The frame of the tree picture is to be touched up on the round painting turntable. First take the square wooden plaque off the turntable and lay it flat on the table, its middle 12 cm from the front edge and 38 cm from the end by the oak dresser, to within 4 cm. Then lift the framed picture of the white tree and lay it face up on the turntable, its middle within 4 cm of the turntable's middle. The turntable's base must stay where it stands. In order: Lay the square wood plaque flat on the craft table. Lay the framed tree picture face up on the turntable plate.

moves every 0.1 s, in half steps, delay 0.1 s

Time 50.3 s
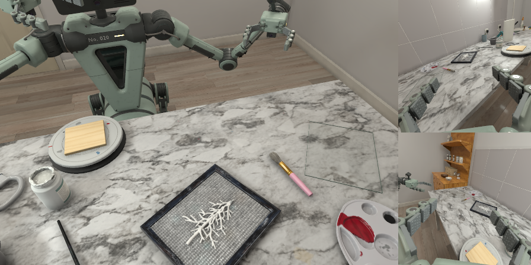C543 R418554417591519464461510408116e314609416 L549595448462516409408499538116e530653535

hold
L490502493500504500500
L471504481502512502500
L448506469504520502500
L428510458504528500500
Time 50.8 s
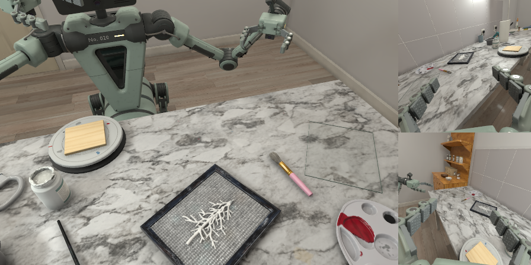C543 R418554417591519464461510408116e314609416 L544596445456517412410498544116e531653534

L413512452504532498500
L409512451504532496500
L407510453504528492500
L406510455503526490500
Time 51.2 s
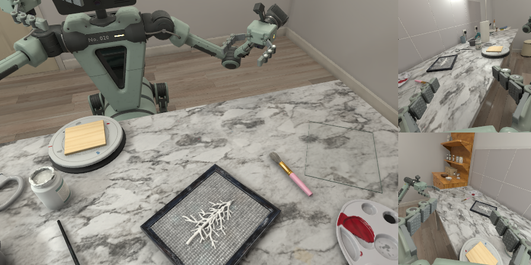C543 R418554417591519464461510408116e314609416 L525599434437521425423498564116e534649530

L404512457503524488500
L404512457503524484500
L404510459503522482500
L404510461503518482500
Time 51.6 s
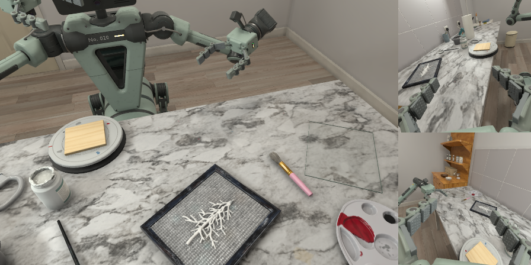C543 R418554417591519463461510408116e314609416 L503601424427531439437504577116e540640525

L406512463503516482500
L414512466503512482500e513462443
L414512468505510480500e497500408
L408512465505510478500e486508387
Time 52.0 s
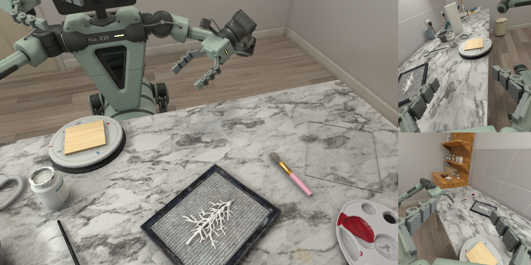C543 R418554417591519463461510408116e314609416 L483604416426544449447509585116e545627516

L404512463507510478500
L402514465509510476500e474480381
L402516463509508476500e466474382
L404518463509508476500
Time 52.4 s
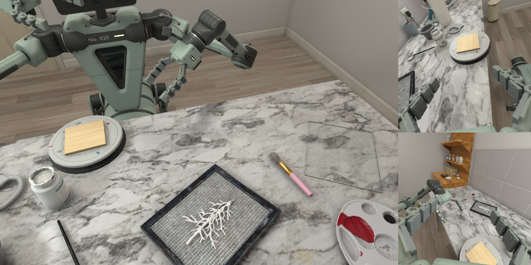C543 R418554417591519463461510408116e314609416 L462607408432561459457512589116e541626490

L404520465511506475500
L404520463513506475500
L404520463513506475500
L404522463513504477500
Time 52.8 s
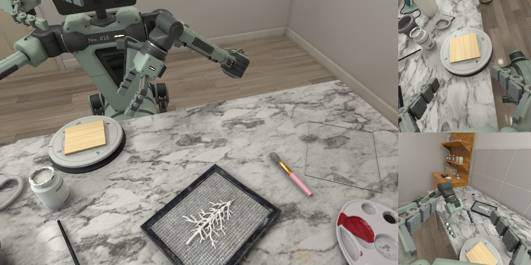C543 R418554417591519463461510408116e314609416 L440612399443576470464510593116e528620464

L406524463515502479500
L408526461517504481500
L416526464515504483500
L432522471511502487500
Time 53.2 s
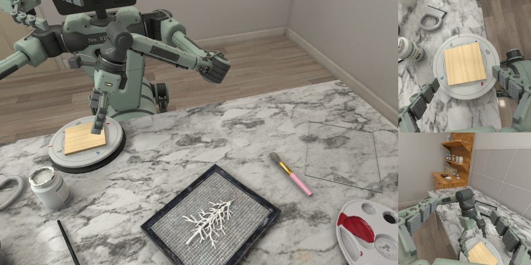C543 R418554417591519463461510408116e314609416 L420618391455587483469503595116e509611444

L455514480508500492500
L477508489
hold
hold
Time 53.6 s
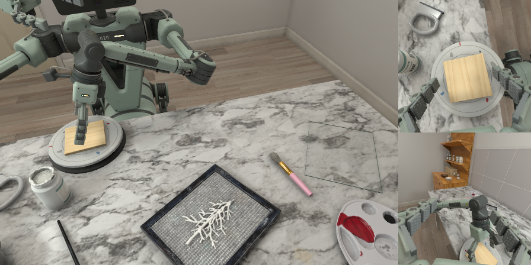C543 R418554417591519464461510408116e314609416 L412621387460591487470500595116e497608437

L504514502
L508528504
L506528502
L500524500
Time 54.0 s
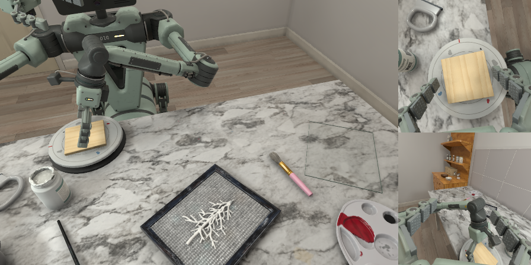C543 R418554417591519464461510408116e314609416 L413625388460591487469500595116e498610438

L500518500
L500512500
L500506500
L500504500
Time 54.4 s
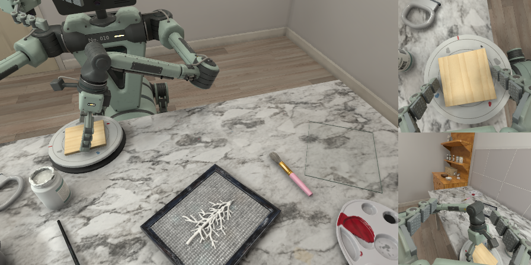C543 R418554417591519464461510408116e314609416 L413628388459590487469500595116e499612439

L500502500500502500460
L500500500500502500460
L500500500500500500460
hold
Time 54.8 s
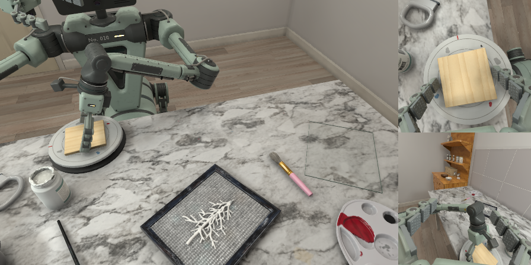C543 R418554417591519464461510408116e314609416 L413628388459590487470500595115e499613439

L500500500500500500460
L500500500500500500490
L500500500500500500490
L500492500500500500490
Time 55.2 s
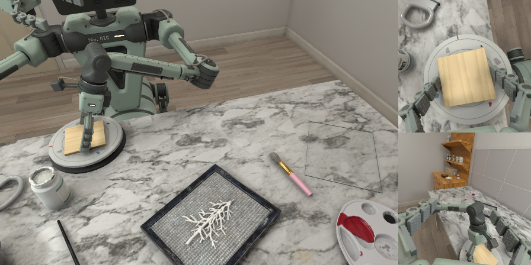C543 R418554417591519464461510408116e314609416 L413628388459590487470500595109e499613439

L500482500
L500470500
L500464500
L500468500
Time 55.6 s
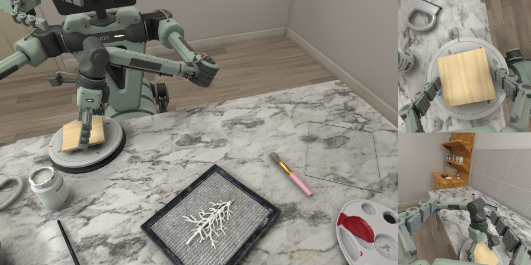C543 R418554417591519464461510408116e314609416 L413624388459590487470500595109e499610438

L500478500
hold
hold
L500500500
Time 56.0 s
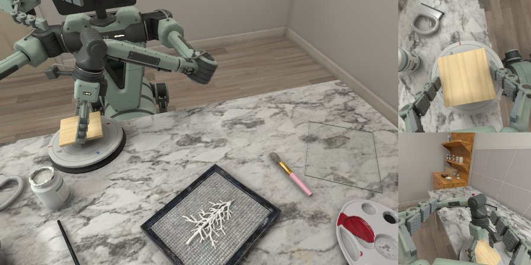C543 R418554417591519464461510408116e314609416 L413620388459590487470500595109e498607438

hold
L502500502
L518500503500496500500
L538500506500492500500
L565502509500486500500
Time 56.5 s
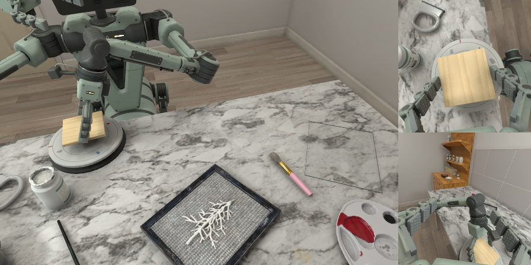C543 R418554417591519464461510408116e314609416 L416620388460590486468500595109e499607438

L585502514500482500500e560518537
L597502515502478500500
L601504515502474500500
L603504515502472500500
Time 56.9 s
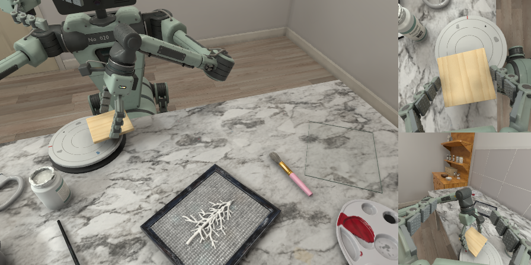C543 R418554417591519464461510408116e314609416 L435620391462590480454500589109e512611446

L603502517502470498500
L603502517502468498500
L603502515502468500500
L603504515500466500500
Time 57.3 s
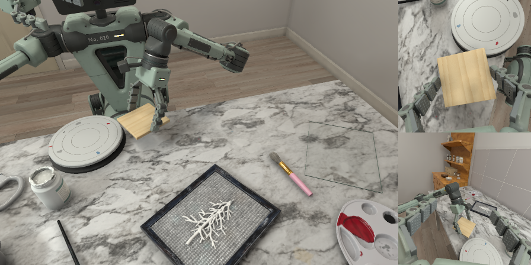C543 R418554417591519464462510408116e314609416 L458621395468590471434500575109e527612460

L601502515500466498500
L601502515502466498500
L603504515502466500500
L603502517500466500500
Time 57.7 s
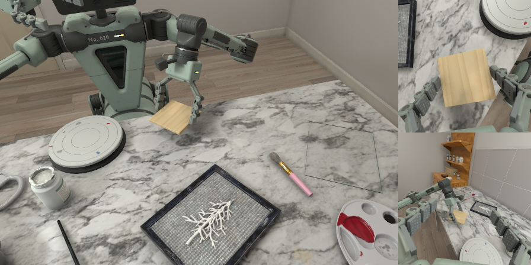C543 R418554417591519464462510408116e314609416 L478621398475590465418500557109e537612475

L601502517500466498500
L601502515502466498500
L603504515502466500500
L603506517500468500500
